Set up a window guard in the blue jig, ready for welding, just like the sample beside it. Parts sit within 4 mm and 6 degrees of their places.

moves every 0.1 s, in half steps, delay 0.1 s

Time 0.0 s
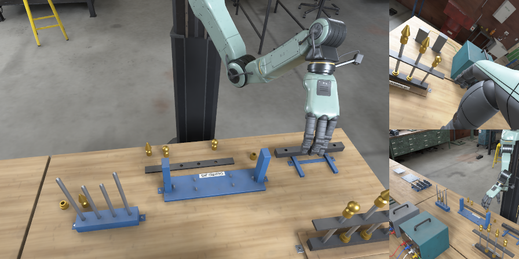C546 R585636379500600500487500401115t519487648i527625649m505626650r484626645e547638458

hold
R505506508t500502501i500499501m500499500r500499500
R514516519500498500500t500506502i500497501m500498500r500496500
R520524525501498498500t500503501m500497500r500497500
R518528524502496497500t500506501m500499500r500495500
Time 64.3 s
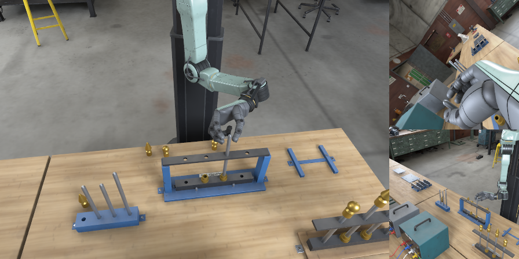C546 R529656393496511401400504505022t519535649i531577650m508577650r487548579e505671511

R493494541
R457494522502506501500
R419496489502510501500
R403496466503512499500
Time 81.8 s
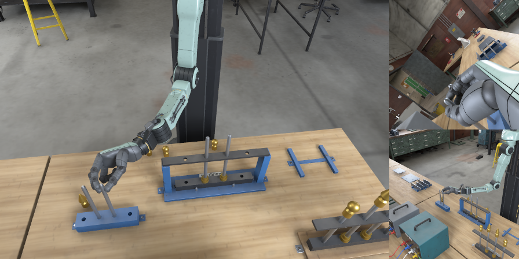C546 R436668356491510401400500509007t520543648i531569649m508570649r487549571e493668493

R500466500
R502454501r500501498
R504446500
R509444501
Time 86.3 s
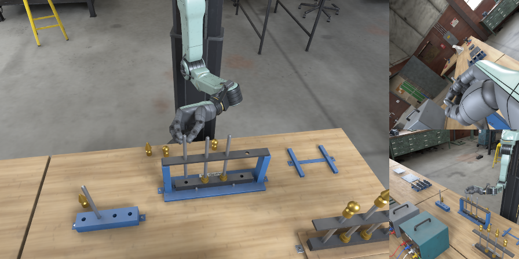C546 R495653388483510402402501518007t520543649i531569650m508569650r486551567e501672515

R502532501
R500524500
R500522500
R500524500502500501500
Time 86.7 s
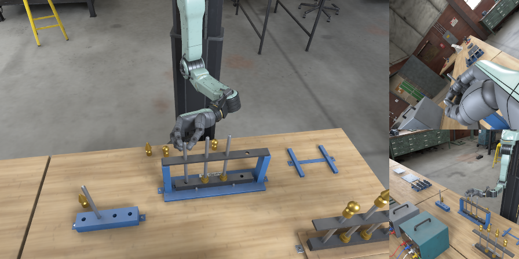C546 R495661389483511402402501517007t520543649i531569650m508569650r486551567e500672517

R502526501
R502524501
hold
R500504500
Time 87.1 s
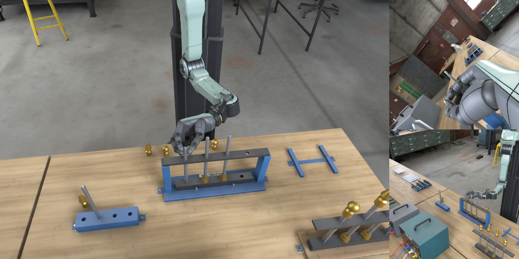C546 R495666389483511402402500517007t520543649i531569650m508569650r486551567e500672517

hold
hold
Rt501507498i499496499m500497499
Rt500502500i500499500m500499500
Rt500499500i500501500m500501500
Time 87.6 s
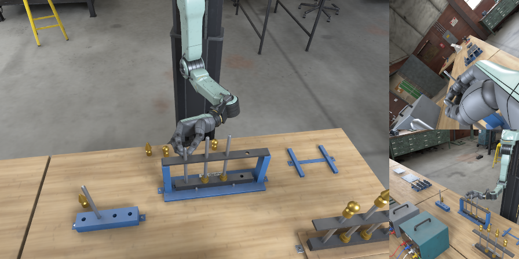C546 R495666389483511402402500517007t520543649i531569650m508570650r486551567e500672517

hold
Rt501499500i500501500
Ri500501500m500501500
Rt501497500i500503500m500503500
Rt500494500i500506500m500506500r500499504
Rt499495500m500505500r500499506
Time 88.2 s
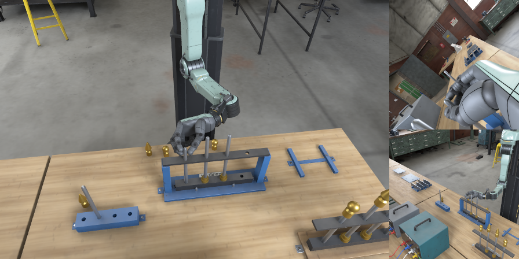C546 R495666389483511402402501517012t520540649i531571650m508572650r486551567e500672517

Rr501499506
Rr501499507
Rr501499506
Rr500499505
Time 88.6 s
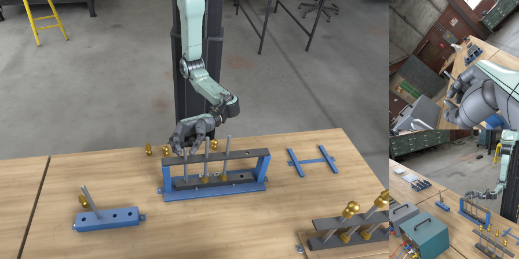C546 R495666389483511402402501517022t519535649i531577650m508576650r487550576e500672517

Rr500499503
hold
hold
R505498522
R502494542m500501500
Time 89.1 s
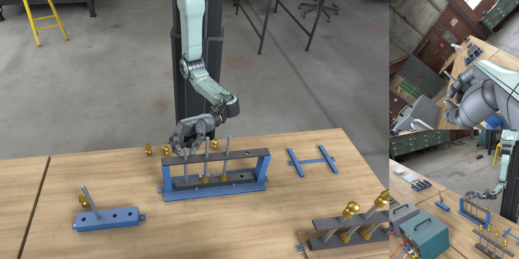C546 R495666389483511402402501517022t519535649i531577650m508576650r487548580e500672517

R471492531506500499500
R436492504511500498500i500501500
R416496475512500496500
R412500455512498496500
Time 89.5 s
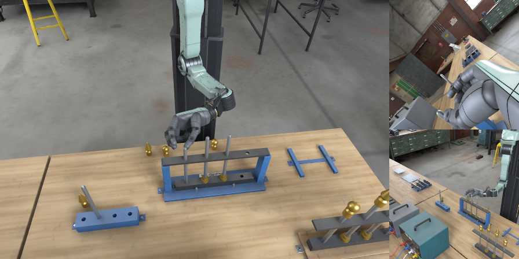C546 R489665394483516403402501517022t519535649i531577650m508577650r487548580e497671523

R412498448511500498500
R411498450511500498500t500499500
R410500452508500498500
R409502453
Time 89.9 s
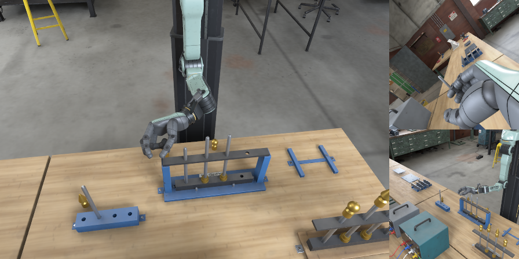C546 R467665382485525404401502516023t519535649i531578650m508577650r487548580e500672516

R408504455497500501500
R406506458492500502500i500501500m500501500
R403506462488502504500
R404508464485502505500t500499500
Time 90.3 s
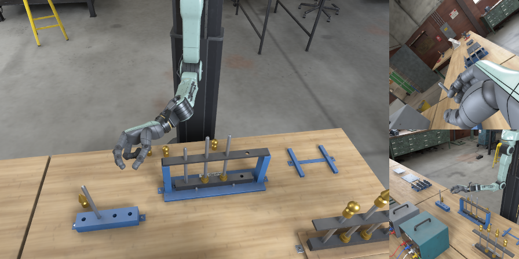C546 R449666373486523404401502515024t519534649i531578650m508578650r487548580e498671509

R408510465486500503500
R418510464488500504500
R442506468491500503500
R468504472
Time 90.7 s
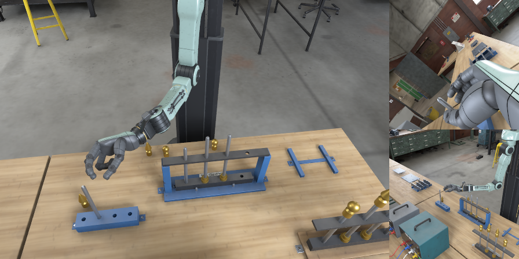C546 R428667365485511402401500515026t519534649i531578650m508578650r487548580e493669497

R485500483
R497500493
hold
hold
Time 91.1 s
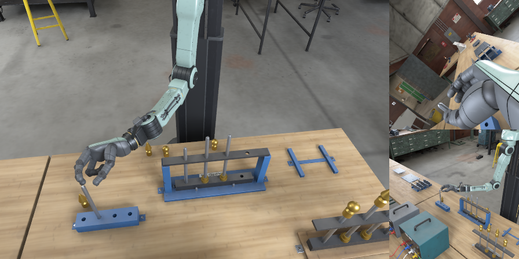C546 R425668361485510402401500515026t519533649i531578650m508578650r487548580e492669495

R497502482
R495504463t500503500i500498500m500498500
R495504463t501504499m500499499
R496504473t501508498i500496499m500497499r500500498
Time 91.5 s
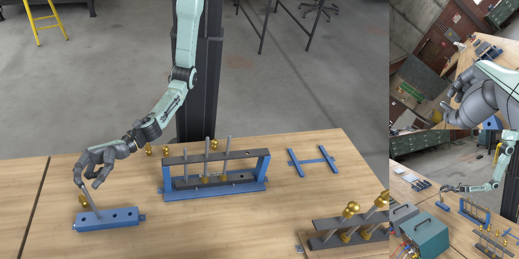C546 R424668357485510402401500515024t519535649i531578650m508578650r487548580e490667489

R499502487t500501500i500499500m501500500r499500500
Rm500499501r500500501
Rr500500501
Rt500501500i500498500m500499500
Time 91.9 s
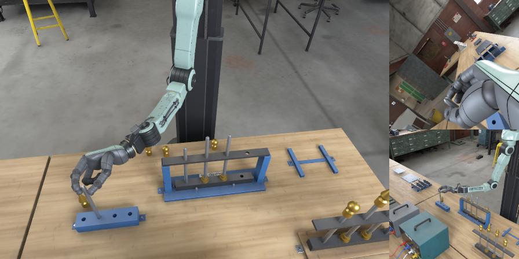C546 R424669354485510402401500515020t520537649i531576650m508576650r486548580e490666488

Rt500505500i500495500m500496500
Ri500494500m500495500
Rt500505500i500494500m500495500
Rt500505500i500494500m500495500
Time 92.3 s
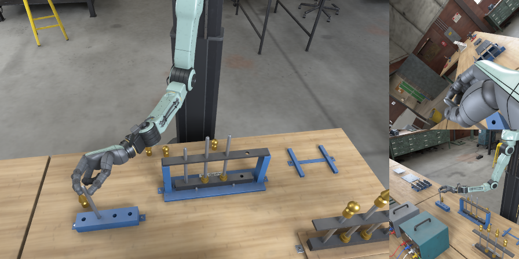C546 R424669354485510402401500515011t520541649i531571650m508572650r487548580e490667488

Rt500502500i500496500m500495500
Rt500500499i500499500m500497500
Rt500506498i499497499m500499499
Rt501511497i499495498m500498498r500500497
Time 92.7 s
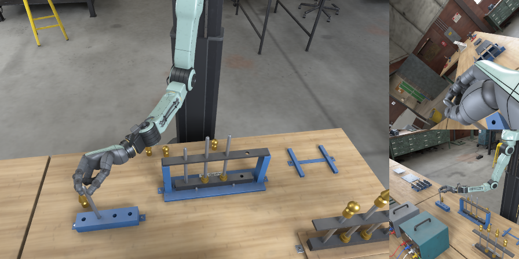C546 R424669354485510402401500515009t519540649i531569651m508569651r487548580e490667488

Rt501513497i499494498m500496498r500500496
Rm500495498
Rr500500496
hold
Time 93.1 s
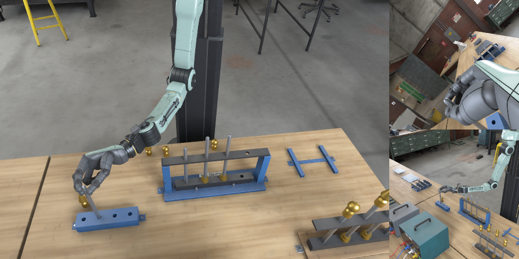C546 R424669354485510402401500515007t520543649i531569651m509569650r487548576e490667488

Rr500500497
Rr500501497
R500498500
R500488500r500501497
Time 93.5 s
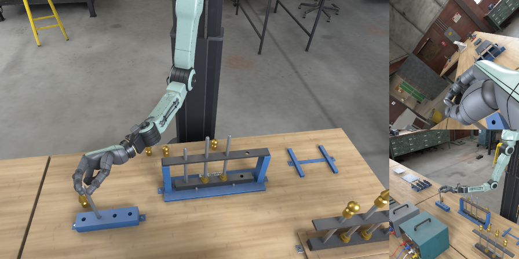C546 R424669354485511402401500515007t520543649i531569651m509569650r487549571e490667488

R500478500
R500462500r500501497
R502450501
R512448500
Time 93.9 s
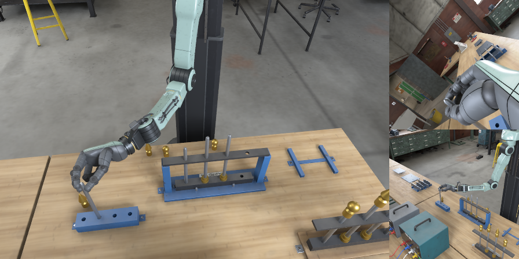C546 R424663354485511402401500515007t519543649i531569651m509569650r487550569e490667488

R524452499r500501499
R549454498499498502500
R572458496499494502500
R588462497500492500500
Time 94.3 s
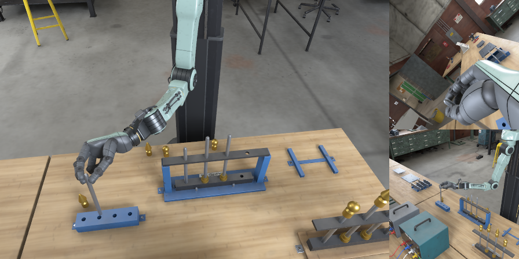C546 R434651354487511401401500513007t519543649i531568650m509569650r487551567e492667488

R599462497500492500500
R602466497498492499500
R605468496498490499500
R605468496500490500500
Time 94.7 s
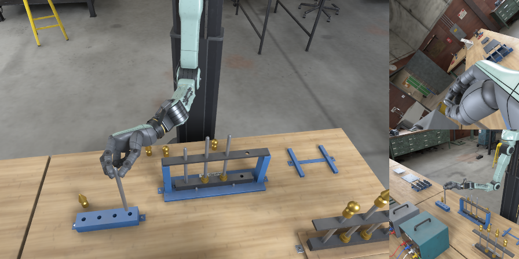C546 R457644353493510401400501507007t519543649i531568650m509570650r487551567e497668490

R604468501499490502500t503511497
R604468505499490502500
R603468509500490500500
R602466516500492500500
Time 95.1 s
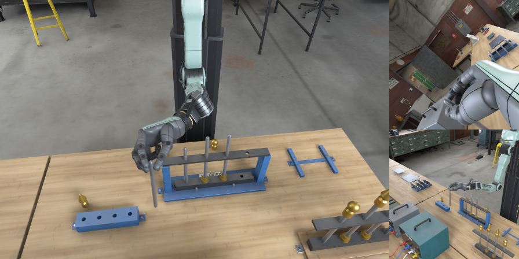C546 R480637354499511401400500501007t520543649i531568651m509569650r487551567e503668490

R600466522500492500500
R599464528500490500500
R596464536500490500500
R592464545500490500500
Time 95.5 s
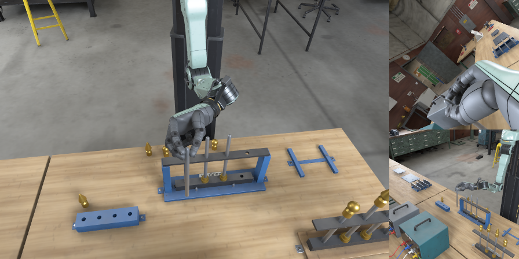C546 R502630361505511401400500495007t520543649i531568651m509569650r487551567e507668492

R589466550498490499500
R585466557497492501500
R581466562499492502500
R579468565500490500500
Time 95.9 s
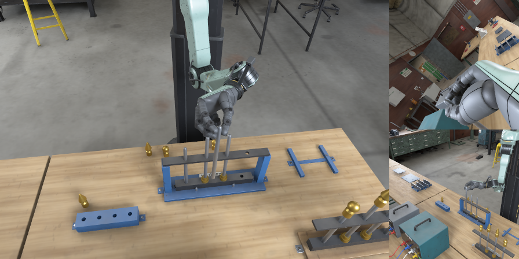C546 R519623371510511401401500490007t520543649i531568651m509569650r487551567e510668495

R578472567500490500500
R577478569500490500500
R574486567500490500500
R562500554500492500500
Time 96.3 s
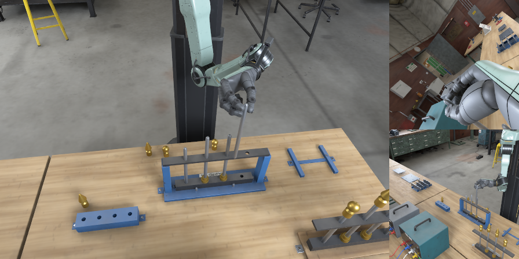C546 R537618387517511402402501483007t520543649i531568651m509569650r487551567e514669500

R548514540500494500500
R526520522497494501500
R511518509
R502510504500498500500
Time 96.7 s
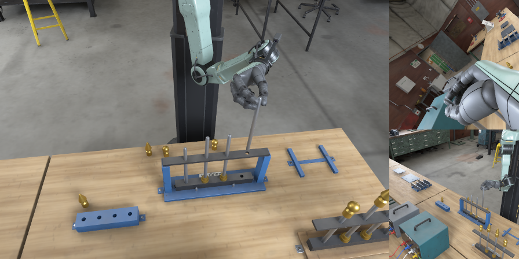C546 R546621395522510403402500478007t520543649i531568651m509569650r487551567e513670505

hold
hold
hold
R500500500501500498500
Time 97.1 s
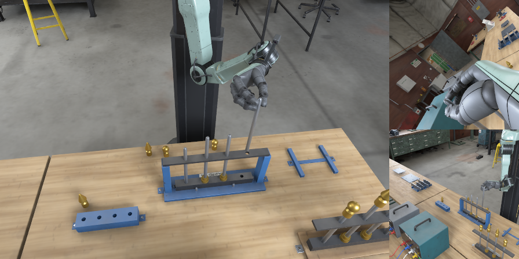C546 R546622395522511403402500478007t520543649i531568651m509569650r487551567e513670505

R500502500
R500502500501500498500
R500502500
R500508500
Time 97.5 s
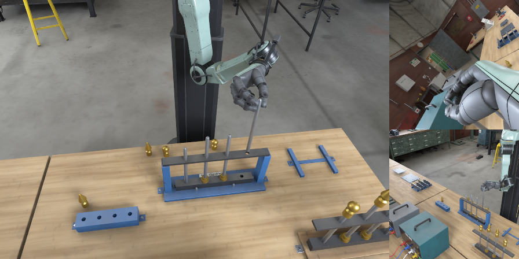C546 R546622395522511403402502478007t520543649i531568651m509569650r487551567e513670505

R500514500
R499518502
R499518502
R500516500
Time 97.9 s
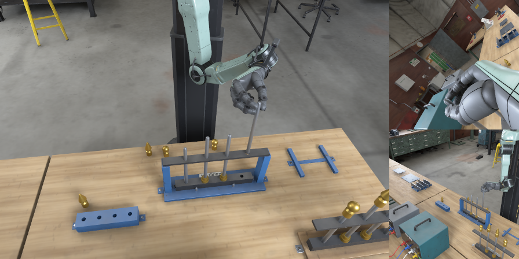C546 R546626395522511403402502478007t520543649i531568651m509569650r487551567e512670506

R500514500
R500510500
hold
hold
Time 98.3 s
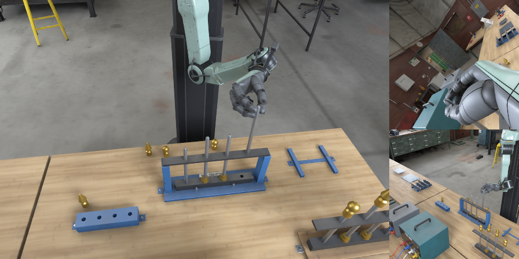C546 R546628395522511403402502478007t520543649i531568651m509569650r487551567e510670508

hold
R499522502501500498500
R499550502
R500570500
R500582500
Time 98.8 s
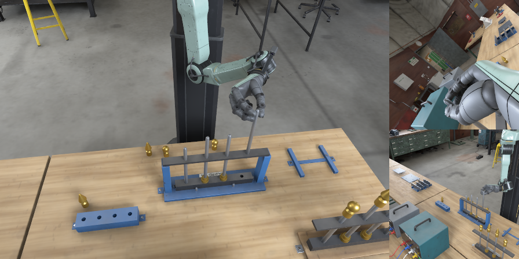C546 R546634395522512403402502478007t520543649i531568651m509569650r487551567e508671509

R499584502502500501500
R499582502
R500566500
R500548500
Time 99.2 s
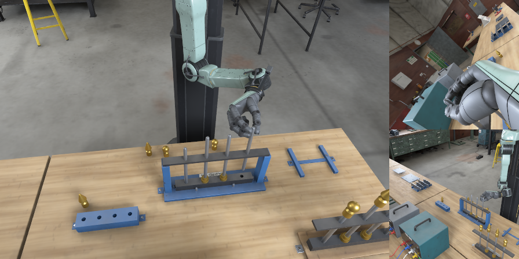C546 R546654395522512403402502478007t520543649i531568651m509569650r487551567e503671515

R500532500
R499524502
R501522503
R501524503
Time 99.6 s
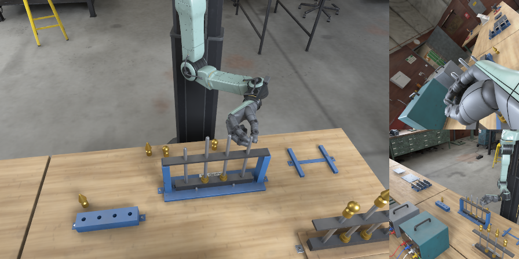C546 R546661395522512403402502478007t520543649i531568651m509569650r487551567e502672516

R499526502500500500500
R499524502
R499514502
hold
